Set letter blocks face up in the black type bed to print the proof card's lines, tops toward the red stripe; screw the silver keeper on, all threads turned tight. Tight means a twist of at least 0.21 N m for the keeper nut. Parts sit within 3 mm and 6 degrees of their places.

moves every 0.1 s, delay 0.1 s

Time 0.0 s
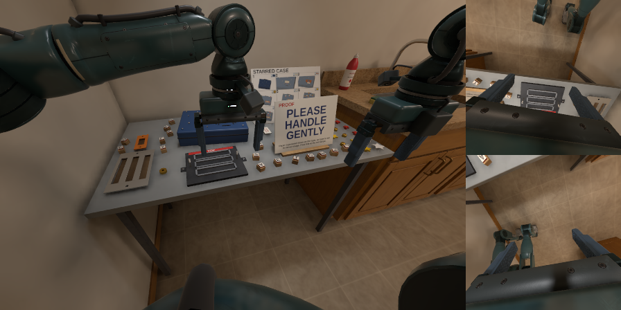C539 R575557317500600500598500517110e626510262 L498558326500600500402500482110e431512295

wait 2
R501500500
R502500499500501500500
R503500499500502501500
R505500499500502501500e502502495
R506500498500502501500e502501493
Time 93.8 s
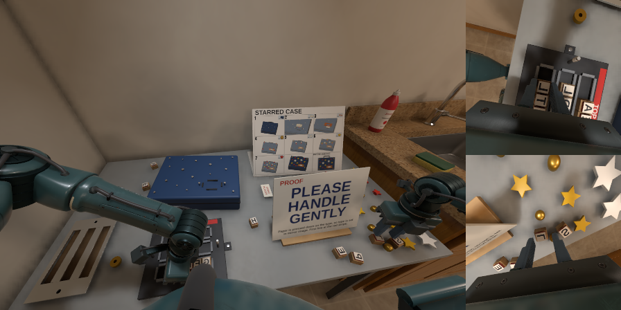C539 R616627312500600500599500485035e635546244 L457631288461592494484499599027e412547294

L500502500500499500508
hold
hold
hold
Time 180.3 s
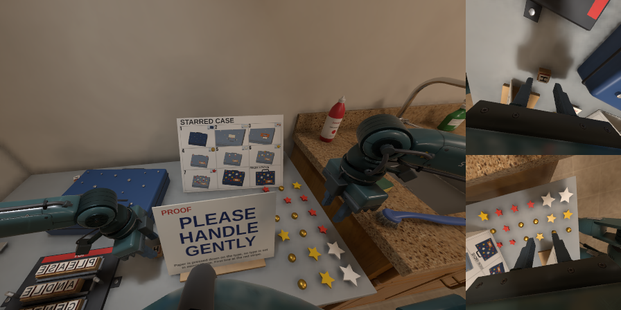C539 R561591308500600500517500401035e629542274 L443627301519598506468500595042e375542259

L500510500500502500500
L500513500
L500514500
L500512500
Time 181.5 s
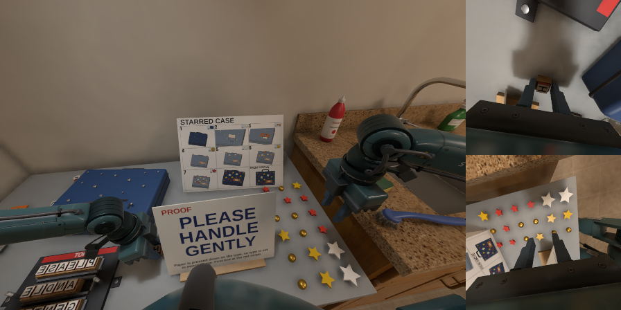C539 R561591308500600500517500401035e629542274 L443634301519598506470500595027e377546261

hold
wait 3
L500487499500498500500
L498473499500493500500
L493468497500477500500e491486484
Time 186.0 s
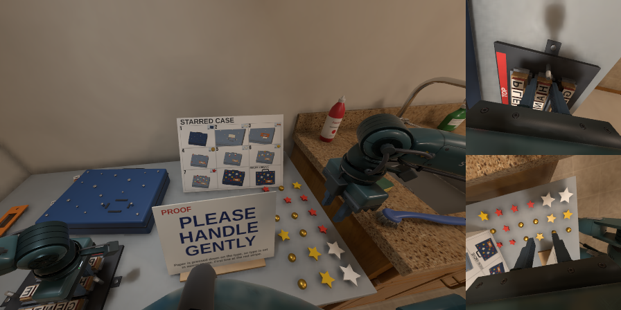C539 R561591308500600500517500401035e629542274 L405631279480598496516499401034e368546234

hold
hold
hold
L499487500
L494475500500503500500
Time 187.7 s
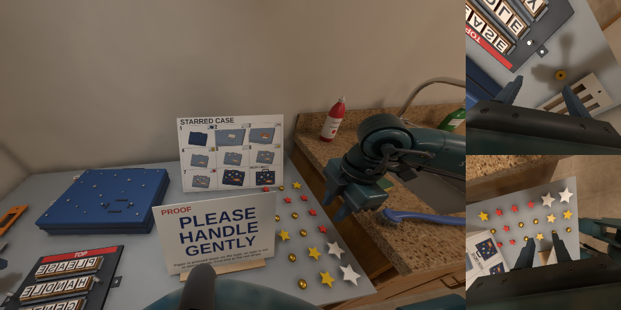C539 R561591308500600500517500401035e629542274 L341620276497600505420500440079e368542208

L443505497497527499500
L446507498497523500500
Re500500501 L455509499498518501500e499503542
L466512499498513501500
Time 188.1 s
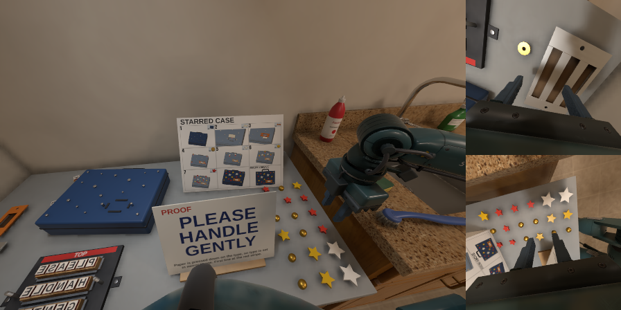C539 R561591308500600500517500401035e629542274 L318622275501600502404501474079e367544225

L480513500499507501500
L492514499499503501500
L498509499
hold
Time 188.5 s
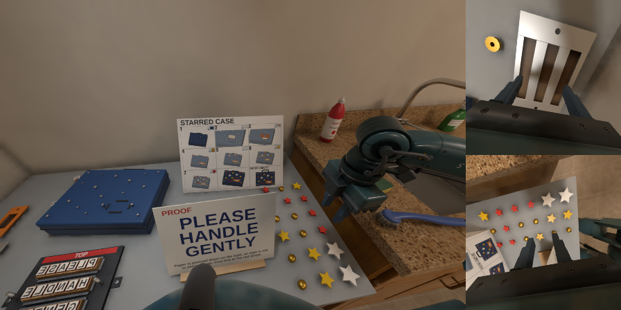C539 R561592308500600500517500401035e629542274 L310627274500600500401501483079e368547233

hold
hold
hold
L500505500499501500500
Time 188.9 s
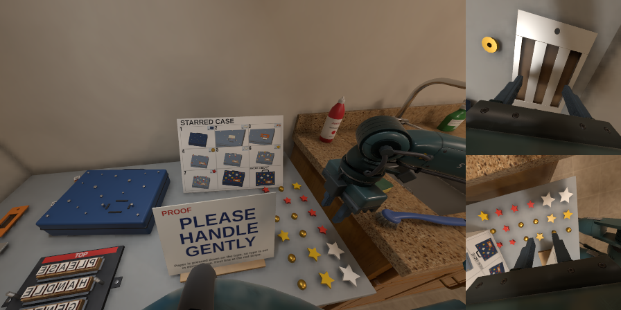C539 R561592308500600500517500401035e629542274 L310628274500600500401500483079e368547233

L499509499498501501500
L499512499499501501500
L500513499
L500511500
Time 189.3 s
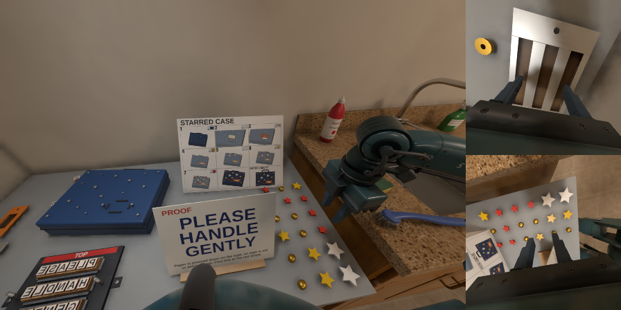C539 R561592308500600500517500401035e629542274 L310632274499600499401499484079e368549235

L500508500
L500504500
hold
L500501500
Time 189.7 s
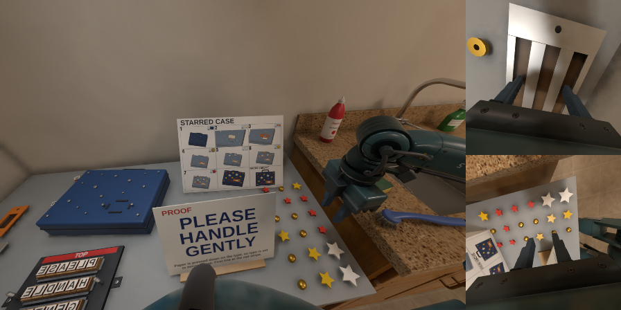C539 R561592308500600500517500401035e629542274 L310635274499600499401499484079e369551237

L500501500500500500460
L500500500500500500460
L500500500500500500460
L500500500500500500460
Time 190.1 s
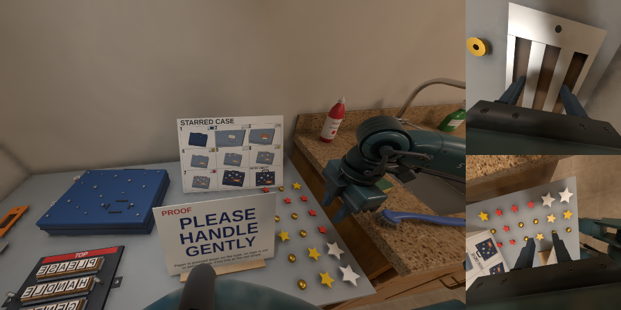C539 R561592308500600500517500401035e629542274 L310635274499600499401499484068e369551237

L500500500500500500490
L500500500500500500490
L500500500500500500490
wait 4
L500489500
L503478500500499500500
L514471500500493500500
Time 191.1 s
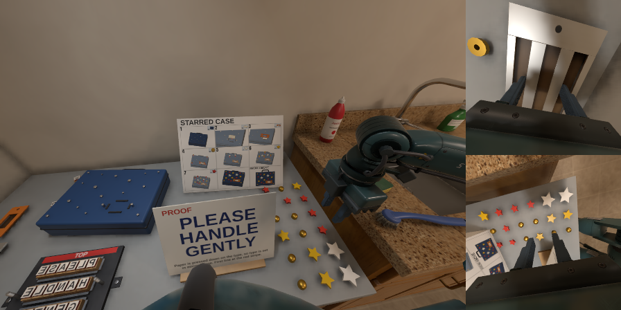C539 R561592308500600500517500401035e629542274 L310634274499600499401499485067e368550236

L526470500500486500500
L537476500500481499500
L543485500500478499500
L545491500500475499500e502499469
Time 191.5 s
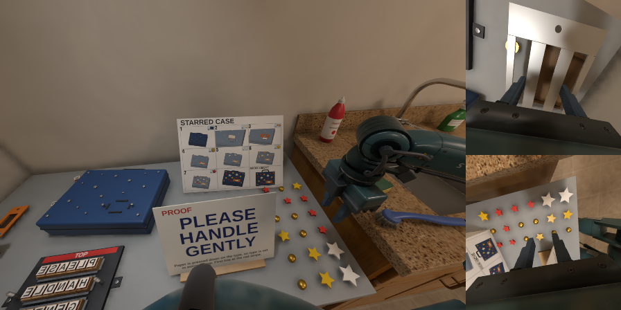C539 R561592308500600500517500401035e629542274 L320623274499600499406499466067e367543221

Re500498500 L546494500500473499500e503502475
L545496500500472499500e503502480
L544498500500472499500e504501484
L543499500500472499500e504501487
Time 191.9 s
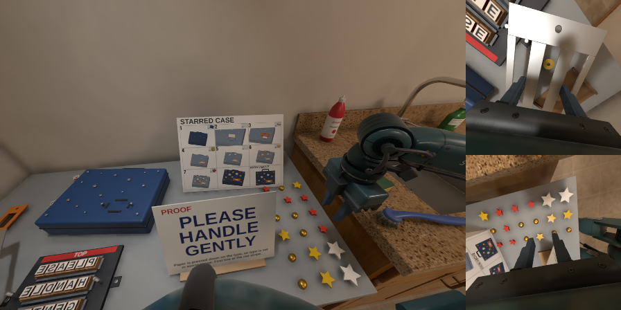C539 R561590308500600500517500401035e629541274 L342619275499600499430499429067e369542207

L543499501500471499500e503501490
L543500500500471499500e502501492
L544500500500472499500
L545500500500473499500
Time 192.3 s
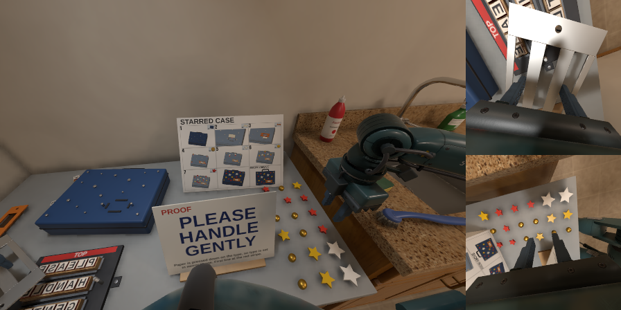C539 R561591308500600500517500401035e629541274 L358619275500600499461499408067e369543204

L545500500500474500500
L544501500500477500500
L541501501500480499500
L535501500500485499500
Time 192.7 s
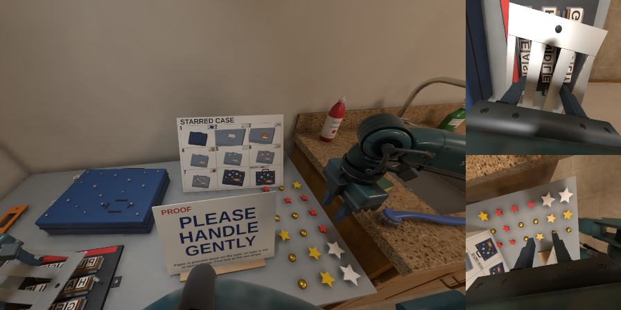C539 R561591308500600500517500401035e629541274 L378619276499600500499500400067e369543205

L528502500500490500500
L517505500500494500500
L507508500
L502506500
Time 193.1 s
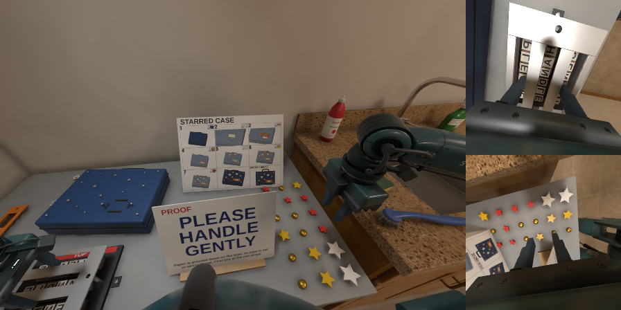C539 R561591308500600500517500401035e629541274 L390621276499600500516500401067e368542208

hold
hold
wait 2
L500501500
L500503500499500500500
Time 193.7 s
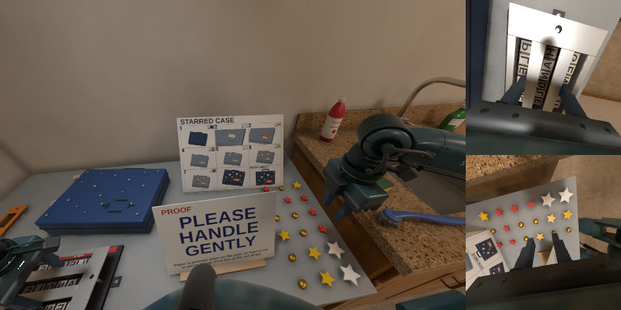C539 R561591308500600500517500401035e629541274 L390622276500600500516500401067e368543209

L500504500
L500504500
L500505500
L500505500
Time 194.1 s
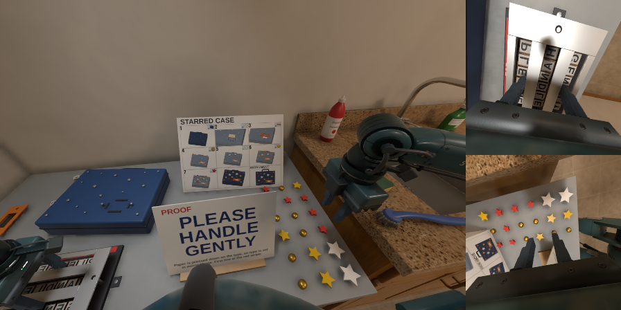C539 R561591308500600500517500401035e629541274 L390624276500600499516499401067e368543210

L500504500
L500504500
L500504500
L500503500
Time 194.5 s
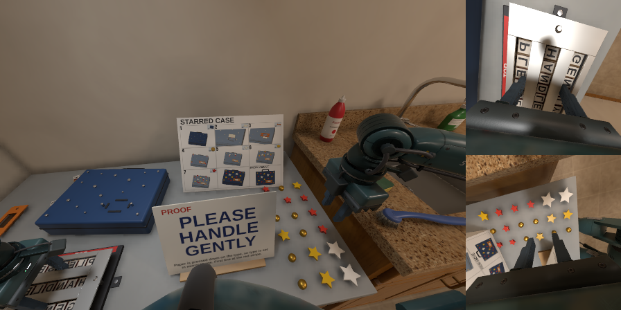C539 R561591308500600500517500401035e629541274 L390627276500600499516499401067e368543211

L501502500
hold
hold
hold
L500500500500500500510
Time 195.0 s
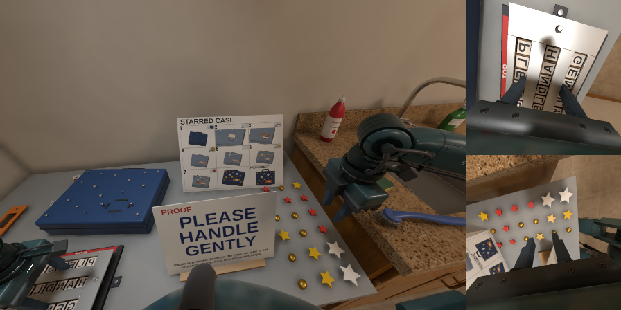C539 R561591308500600500517500401035e629541274 L390628276500600499516499401067e368543212

L500500500500500500507
hold
hold
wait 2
L491494498500497500467
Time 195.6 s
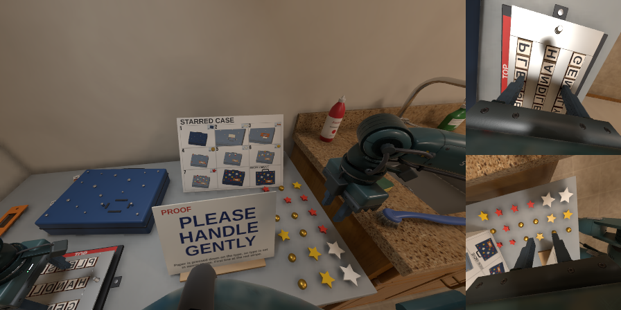C539 R561591308500600500517500401035e629541274 L390628276500600499516499401074e368543212

L479488497500493499500
L463488495500487499500
L450493493500481500500e505502480
L443497493500476500500e505503484
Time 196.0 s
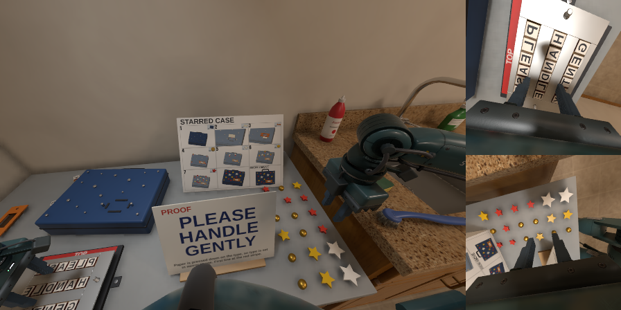C539 R561591308500600500517500401035e629541274 L381624275500600499527499404047e369542206

L441499492500474500500e504502489
L443500492501475500500
L447502493501478501500
L455504494500484501500
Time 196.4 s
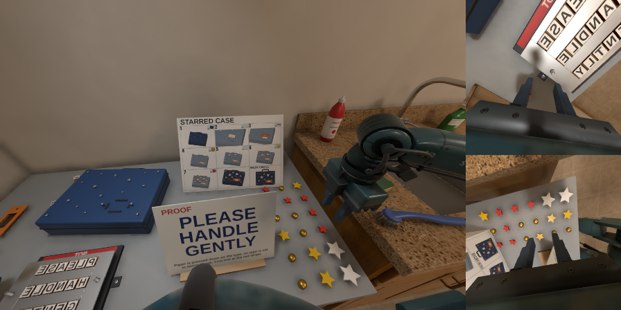C539 R561591308500600500517500401035e629541274 L357623271501600500560499420041e370543201

L464506496500489501500
L479509497500494501500
L491510499
L497506500500499500500
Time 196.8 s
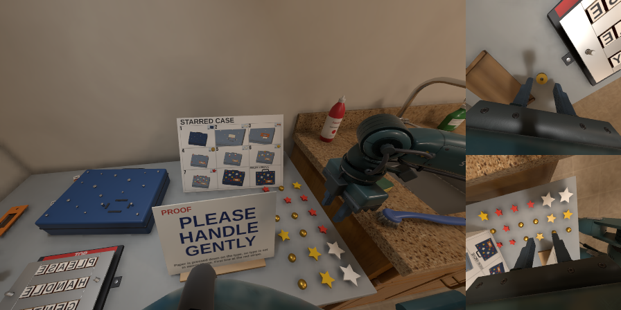C539 R561591308500600500517500401035e629541274 L341626268500600500574500432041e369543204

L500502500
L501501500
hold
hold
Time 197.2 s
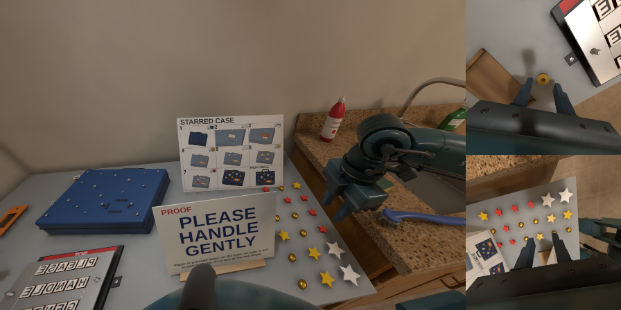C539 R561591308500600500517500401035e629541274 L341628268500600500574500433041e369543205

hold
L500505500500501500500
L500511499500502500500
L500514499500502500500
L500515500
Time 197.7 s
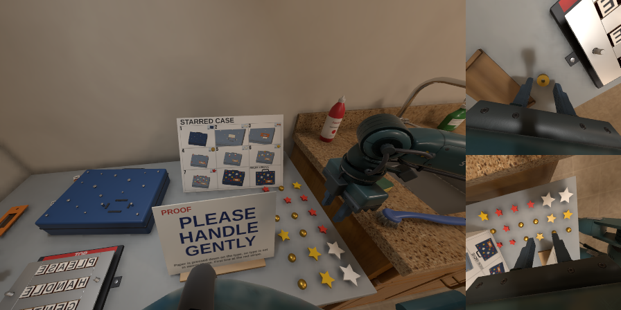C539 R561591308500600500517500401035e629541274 L341631268500600500573500432041e369543207

L500513500
L500509500
L500505501
L500503500
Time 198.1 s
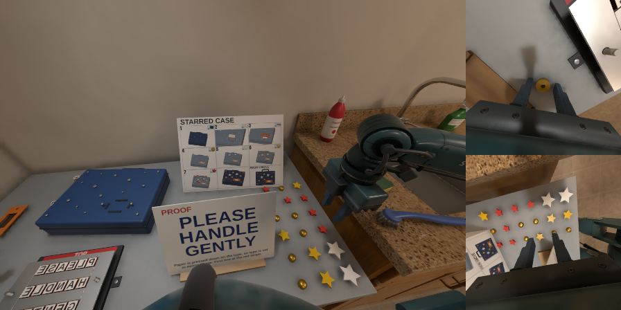C539 R561591308500600500517500401035e629541274 L341635268500600500573500431041e368543209

hold
hold
L500500500500500500460
hold
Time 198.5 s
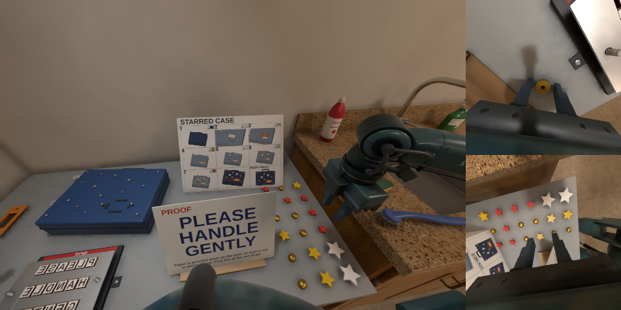C539 R561591308500600500517500401035e629541274 L341636268500600500573500431040e368543209

hold
hold
hold
hold
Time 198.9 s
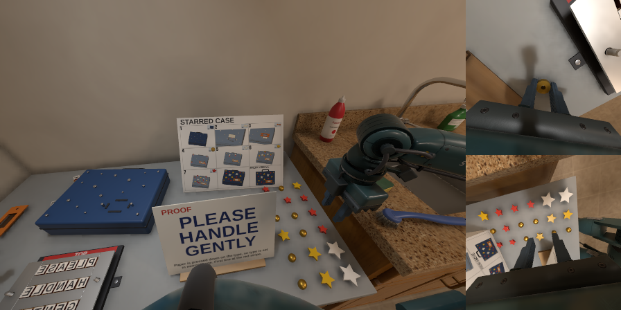C539 R561591308500600500517500401035e629541274 L341636268500600500573500431025e368543209

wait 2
L500486500500499500500
L501471500500497500500
L509458501500491500500
L519453502500484500500e507504478
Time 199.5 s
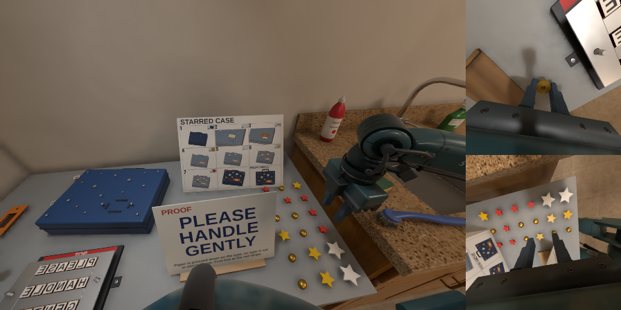C539 R561591308500600500517500401035e629541274 L341628268500600500575500434025e369543206

L534464504499478500500
L546480505499477499500
L546492505499481499500
L539498505500487499500
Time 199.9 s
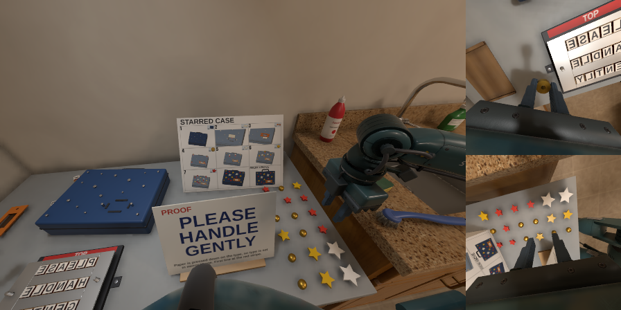C539 R561591308500600500517500401035e629541274 L357615270500600500592500460025e371544199

L526503504500492500500
L514505502
L506504501500499499500
hold
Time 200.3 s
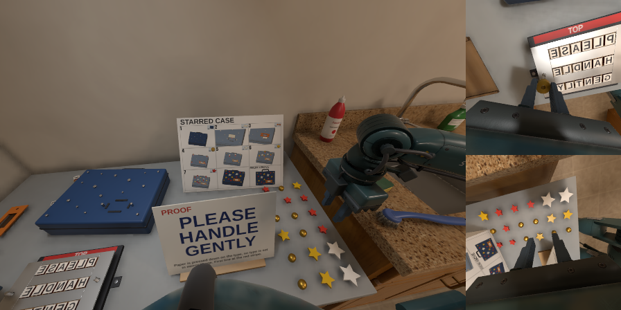C539 R561591308500600500517500401035e629541274 L367616272500600500595500470025e371543199

hold
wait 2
L500506500
L500512500
L500513500
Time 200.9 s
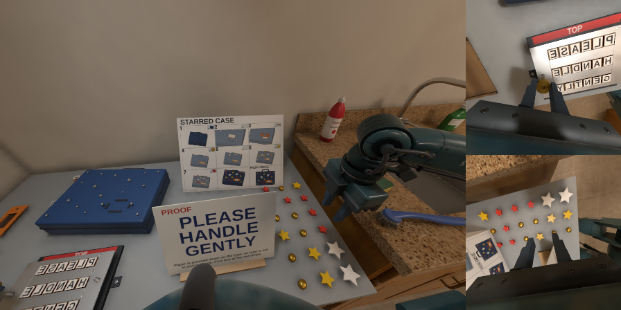C539 R561591308500600500517500401035e629541274 L367617272500600500595500470025e371543199

L499511500
L499508500
L500506500
L500504501
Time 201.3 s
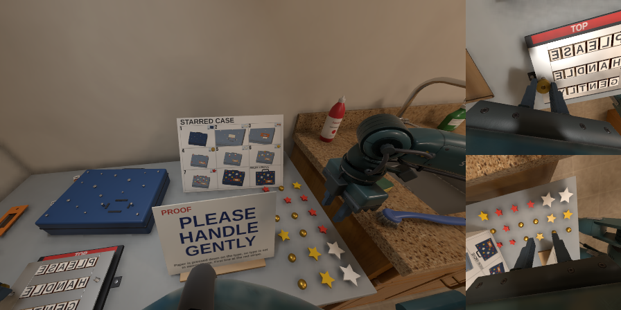C539 R561591308500600500517500401035e629541274 L366622272500600500595500470025e370543201

L500502500
L500502500
L501503500
L500503500
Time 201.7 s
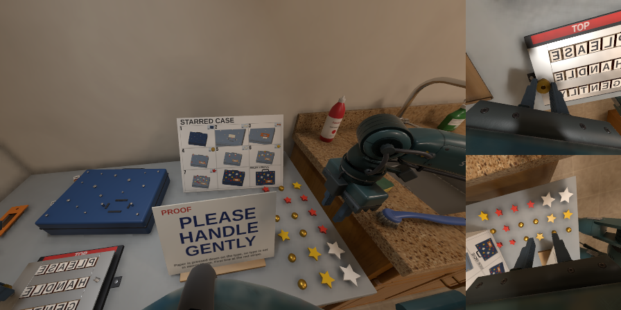C539 R561591308500600500517500401035e629541274 L366623272500600500595500470025e370543201

L500503500
hold
hold
hold
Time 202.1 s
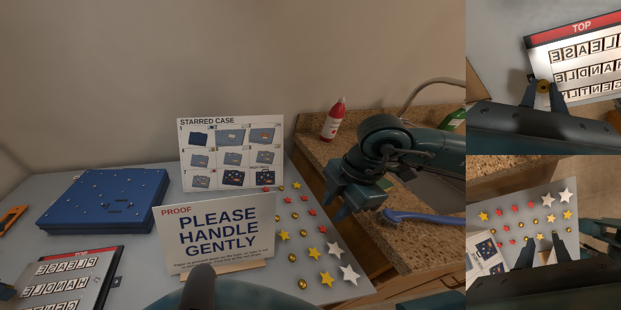C539 R561591308500600500517500401035e629541274 L367625272500600500595500470025e370543202

L500502500
L500504500
L500504500
L500504500
hold
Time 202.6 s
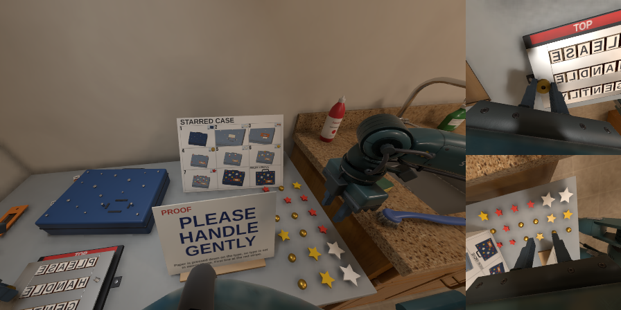C539 R561591308500600500517500401035e629541274 L367626272500600500595500470025e370543202

L500502500500504500500
L500502500500523501500
L500502500501544501500
L500502500501554501500e501502499
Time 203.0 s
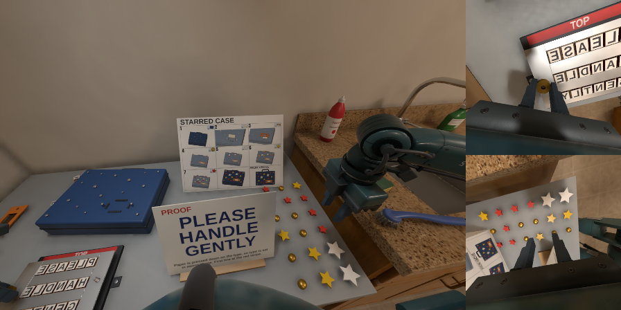C539 R561591308500600500517500401035e628541274 L367626272500600500590500456025e370543203

L500502500500557501500
L500502500500557501500
L500502500501557501500
L500502500501557500500
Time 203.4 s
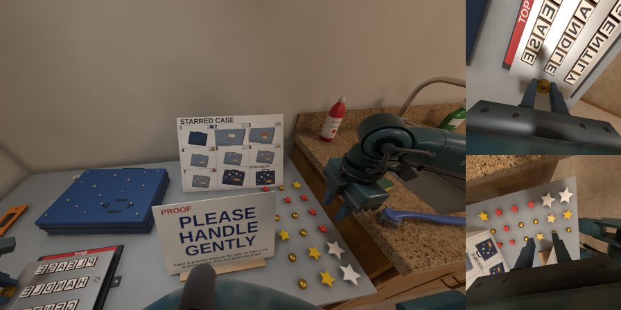C539 R561591308500600500517500401035e628541274 L367626272500600500529500404025e370542203

L500502500501557500500e501501500
L500502500501556500500
L500502500501556500500
L500502500501557501500
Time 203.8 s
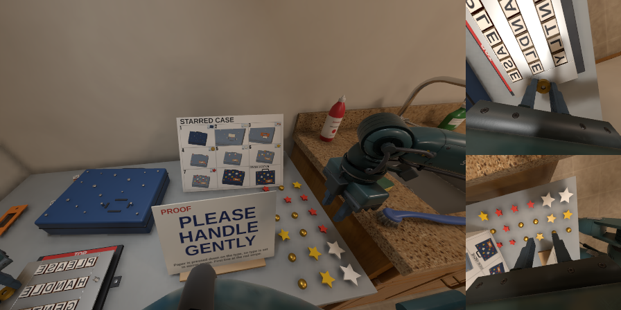C539 R561590308500600500517500401035e628541274 L367626272500600499448500414025e370542203

L500502500501557500500
Re500499500 L499502500501557500500e500502499
L499502500501557500500
L500502500501557500500
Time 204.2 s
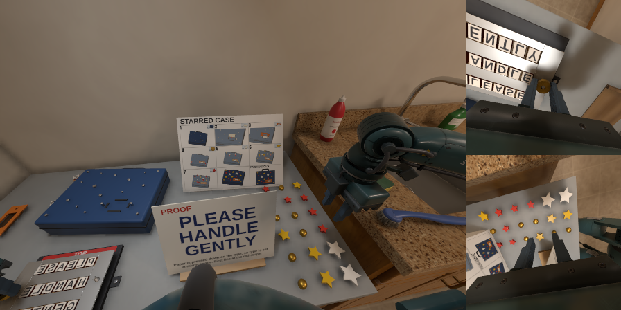C539 R561590308500600500517500401035e628541274 L366625272500600500402500482025e370542203

L500502500501557501500
L500502500501557501500
L500502500500557501500
L500502501500557501500
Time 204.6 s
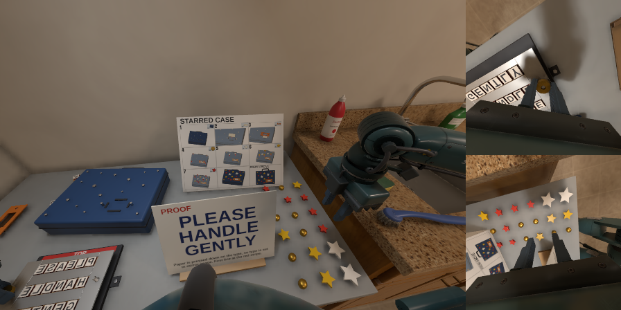C539 R561590308500600500517500401035e628540274 L366625272500600500421500562025e370541203

L500502501501556501500
L500502501501556501500
L500502500501557501500
L500502500501557500500
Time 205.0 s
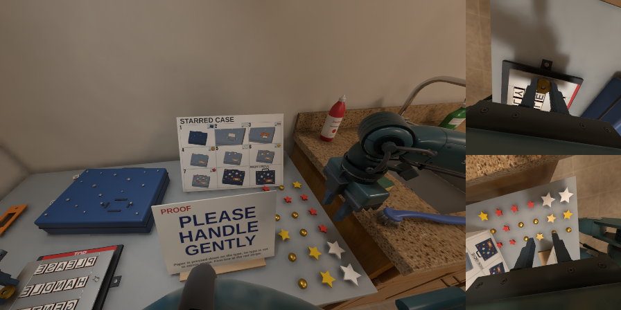C539 R561590308500600500517500401035e628540274 L366625272500600500493500600025e369540203

L500502500501557500500
L500502501501557500500
L500502500501556500500
L500502500501549500500
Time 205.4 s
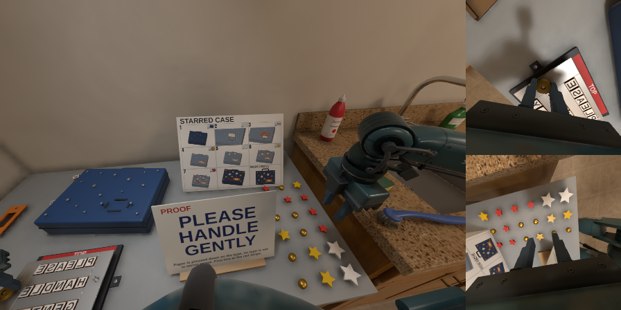C539 R561590308500600500517500401035e628540274 L366625272500600499577500564025e369540204

L500502500501539500500
L500502500501522500500
L500502500501508500500
hold
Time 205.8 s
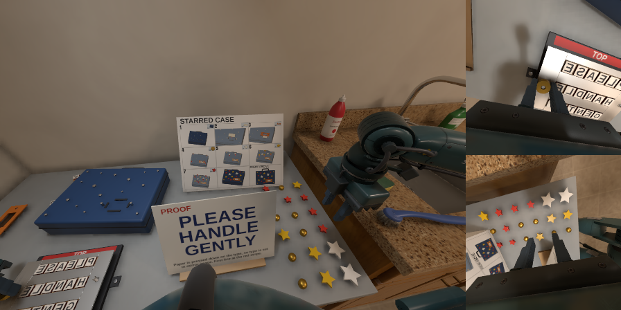C539 R561590308500600500517500401035e628540274 L366625272500600500597500523025e369539204

hold
L500502500500500500510
hold
hold
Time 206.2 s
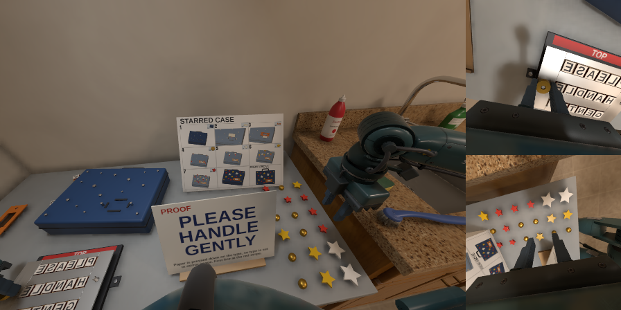C539 R561590308500600500517500401035e629540274 L367626272500600500598500522033e369539204

hold
L500500500501496500500
L500500500500476500500
L500500500500454499500
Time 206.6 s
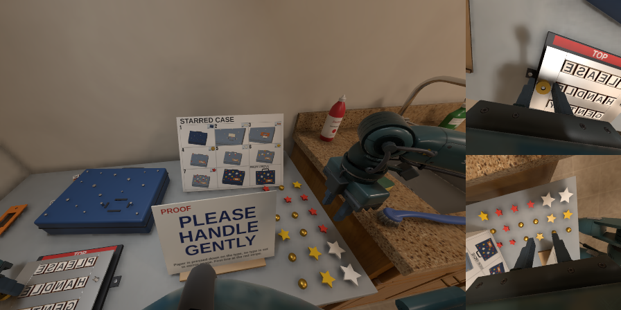C539 R561590308500600500517500401035e629540274 L366626272500600500597500524035e369539204

L500499500500444499500
L499499500500443500500
L500500500499442500500
L500500500499442499500
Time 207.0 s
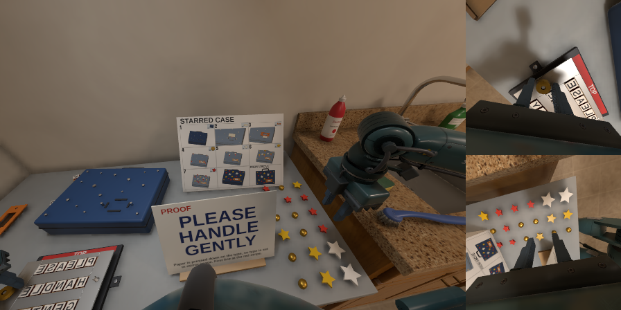C539 R561590308500600500517500401035e629540274 L366626272500600500554500584035e369539204

L500500500500442499500
L500500500500442500500e499502498
L500500500499442500500
L500499500500442499500
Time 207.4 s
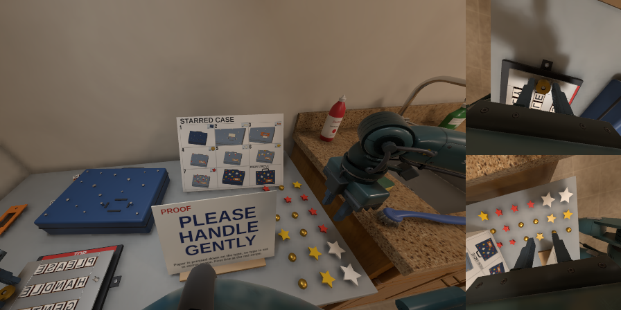C539 R561590308500600500517500401035e629540274 L366626272500600500469500595035e369539204

L500500499500442499500
L500500500499442499500
L500500500499442499500
L500500500500442500500e500502499
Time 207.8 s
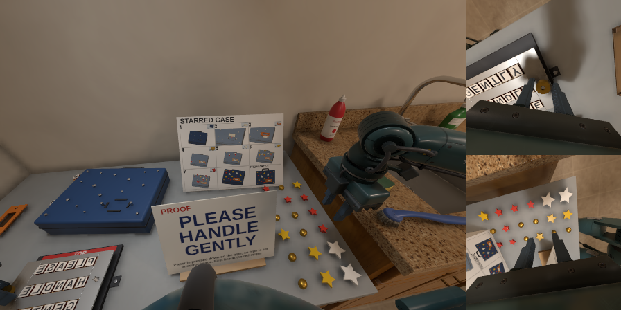C539 R561590308500600500517500401035e629540274 L366626272500600500407500538035e369539204

L500499500500442500500
L501499500500443499500
L501500500499442499500
L500500500499442499500
